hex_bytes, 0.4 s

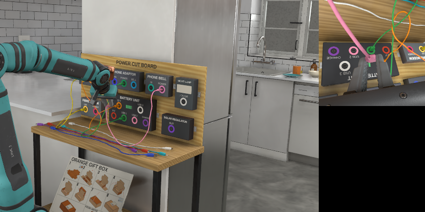R -216 373 1821, 13 70 70, -98 0 19, 16. Camera 545, 1 20 98, 100 -4 0

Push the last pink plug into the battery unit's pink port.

78076198CA9E79DA5EFF9
